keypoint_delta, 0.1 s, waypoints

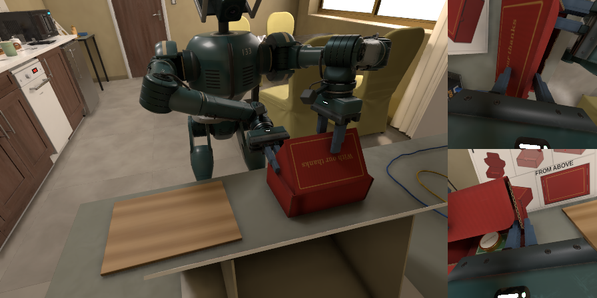R 128 371 454, 21 27 -94, -98 1 -21, 10. L 244 313 468, 3 100 -9, -25 10 96, 47. Base. Camera 1241, -3 56 83, 100 4 0

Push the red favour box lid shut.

R501499500504501502495501500 L499501501502500495499500504 B500500500
